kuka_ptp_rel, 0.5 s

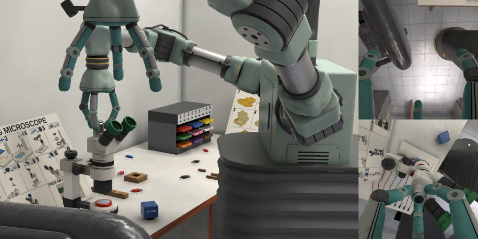R joints 106 26 -90 87 -117 120 56, 531 -118 309, 0 0 -100, -82 57 0, 25, tips 0 -20 146, 19 11 146, -17 9 146. L joints 151 50 -126 76 -120 149 -131, 427 421 505, -1 0 -100, 0 -100 0, 142, tips 0 82 147, 71 -41 147, -71 -41 147. Torso joints 335. Base. Camera 317 1349 638, 0 -98 -21, -100 0 2

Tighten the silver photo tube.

R: PTP_REL {A1 -3.80, A2 0.00, A3 6.34, A4 0.07, A5 -7.23, A6 6.51, A7 52.78}
R: GRIP(9.5)
L: PTP_REL {A1 -0.01, A2 0.02, A3 -0.03, A4 -0.04, A5 0.00, A6 -0.01, A7 -0.05}
